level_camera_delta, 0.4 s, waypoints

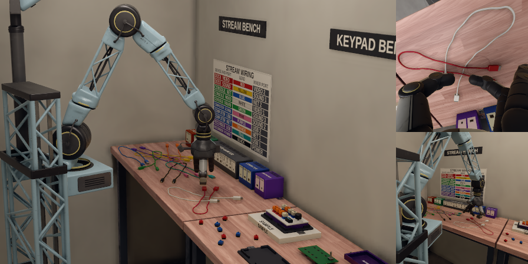R 27 749 2359, 1 100 1, 3 -1 100, 28, tips 0 -27 158, 30 122 159, 0 25 160, -30 125 157. Base. Camera 818, 0 23 97, 100 -1 0

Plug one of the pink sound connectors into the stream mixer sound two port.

R528528449499504500501t500500500i500503497m500500500r500500500 B500500500
